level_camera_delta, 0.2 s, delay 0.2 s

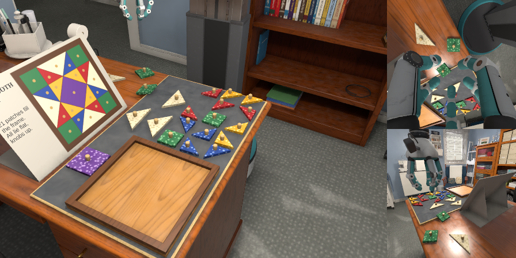R -218 438 1242, 0 100 0, 92 0 -38, 55, tips 0 -43 147, 30 -10 147, 19 26 147, -19 26 147, -30 -10 147. Base. Camera 704, 0 63 78, 100 -1 0

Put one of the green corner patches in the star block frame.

R507516509500499500475t500519499i490503499m494492499r506492499l510503499
